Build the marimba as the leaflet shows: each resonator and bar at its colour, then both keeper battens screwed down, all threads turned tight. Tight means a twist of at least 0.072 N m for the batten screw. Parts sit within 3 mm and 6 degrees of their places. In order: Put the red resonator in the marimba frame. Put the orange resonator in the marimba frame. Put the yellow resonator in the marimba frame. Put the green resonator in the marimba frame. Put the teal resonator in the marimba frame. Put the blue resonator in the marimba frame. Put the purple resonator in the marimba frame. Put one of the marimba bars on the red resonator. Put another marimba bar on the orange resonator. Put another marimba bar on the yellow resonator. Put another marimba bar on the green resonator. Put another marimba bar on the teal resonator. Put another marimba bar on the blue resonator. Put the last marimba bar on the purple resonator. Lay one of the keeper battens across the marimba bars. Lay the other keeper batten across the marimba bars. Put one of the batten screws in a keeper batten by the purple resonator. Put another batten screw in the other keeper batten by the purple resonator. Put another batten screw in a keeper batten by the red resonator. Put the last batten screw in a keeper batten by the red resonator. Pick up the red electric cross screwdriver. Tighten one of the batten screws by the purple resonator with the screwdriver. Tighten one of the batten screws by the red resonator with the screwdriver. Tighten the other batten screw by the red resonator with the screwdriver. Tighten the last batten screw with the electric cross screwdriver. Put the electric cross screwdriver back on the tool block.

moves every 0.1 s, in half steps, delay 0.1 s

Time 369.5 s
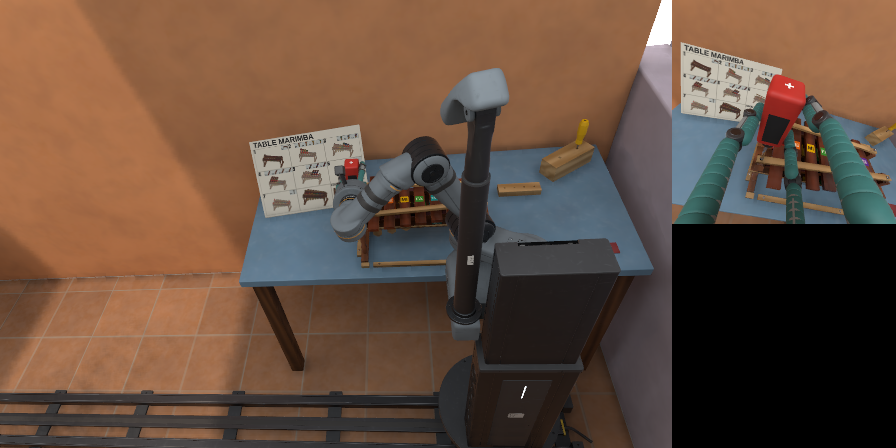C547 R478746513507533594553418524059e521690455

hold
R500510500
hold
R499510501
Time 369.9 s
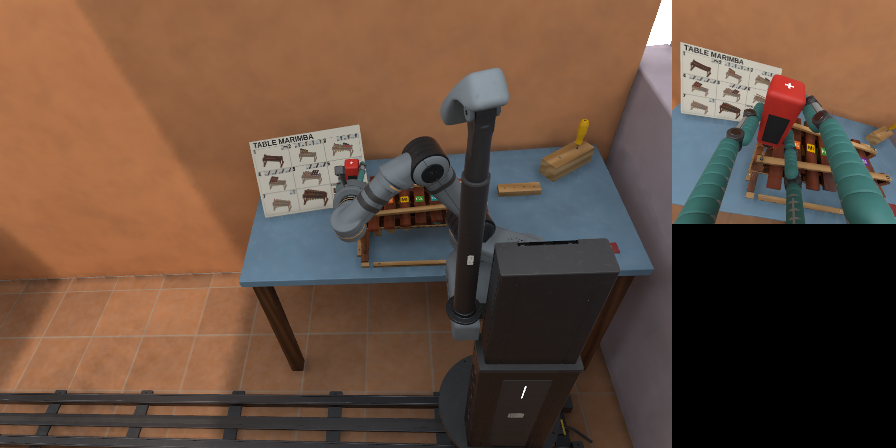C547 R478746513507533594553418524059e521690455

R500510503
hold
R501510501
hold
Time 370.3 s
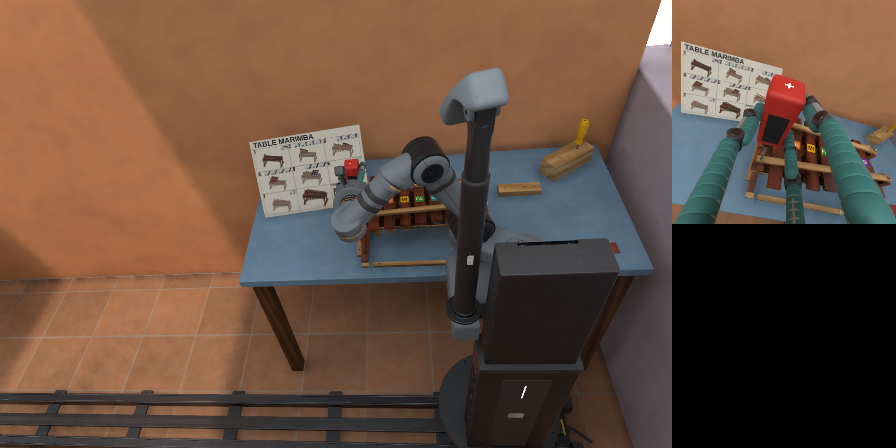C547 R478746513506533594552418525059e521690455

hold
R501510501
hold
hold
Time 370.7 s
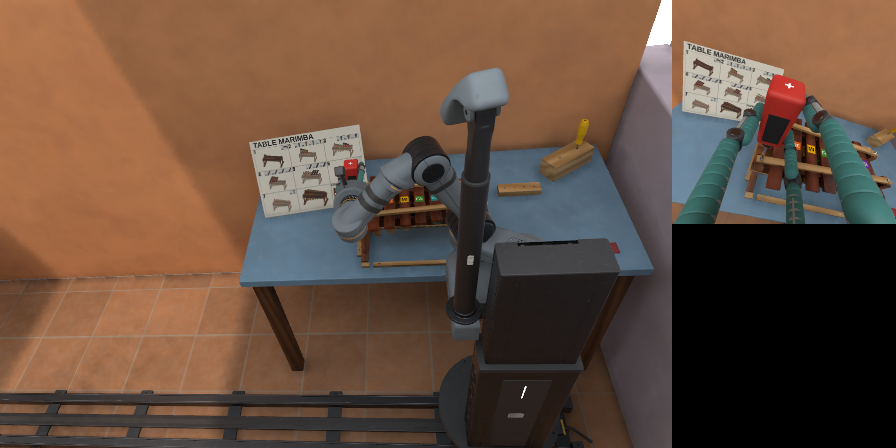C547 R478746513505533594551418526059e521689455

hold
hold
hold
hold
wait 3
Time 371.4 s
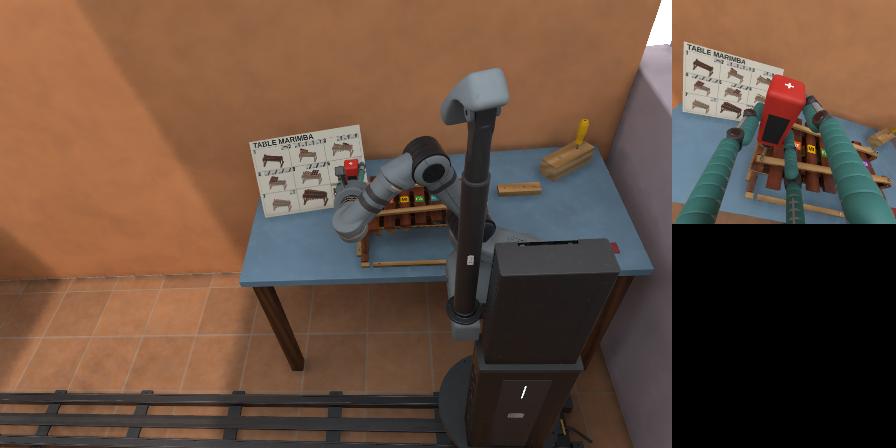C547 R478746513506533594552418525059e521689455

hold
R501506501497500500500
R501502501497494500500
R501498501
R501492501499496499500
R500484500
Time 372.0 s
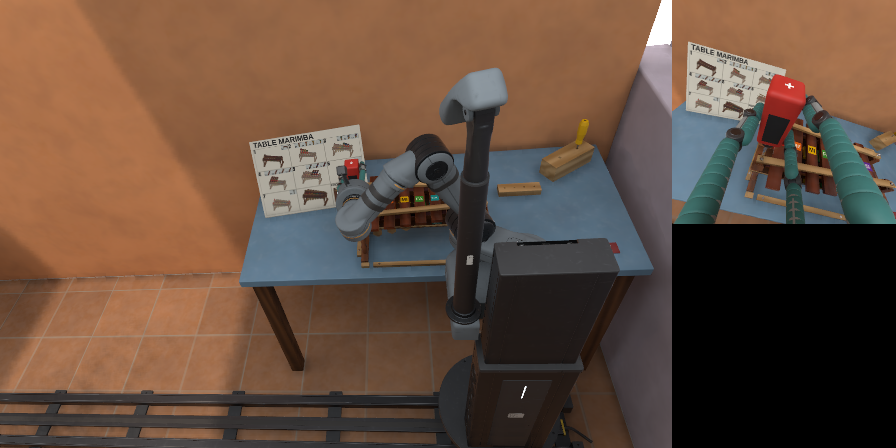C547 R478746514503533594551419527059e524688456

R500478500500500500500
R500476508
R499476525500502500500e511500520
R501482562500504500500
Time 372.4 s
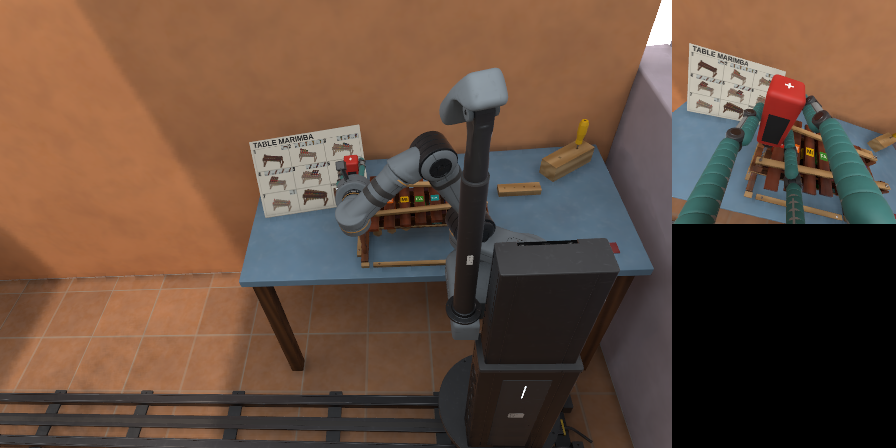C547 R478741515503534594551418528059e527688458

R504490598500506500500
R506496618500504500500
R506496618500504500500
R508496599
